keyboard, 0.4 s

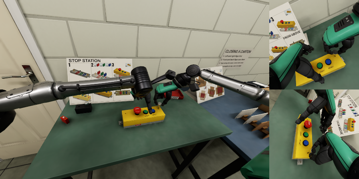R 156 321 380, -1 100 1, -98 -1 21, 7, tips 15 32 124, 16 62 125, 6 45 63, -10 43 55, -22 42 50. L 74 295 348, 30 95 6, 23 -1 -97, 96, tips 15 12 123, 21 -105 125, 4 -103 125, -13 -101 123, -29 -100 105. Base. Camera 1299, 3 53 85, 100 -5 0

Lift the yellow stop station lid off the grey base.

R> x7 L> d1 f7 thumb 0 -1 0 index 1 1 0 middle 0 -1 -1 ring 0 0 -1 little 2 -1 -1
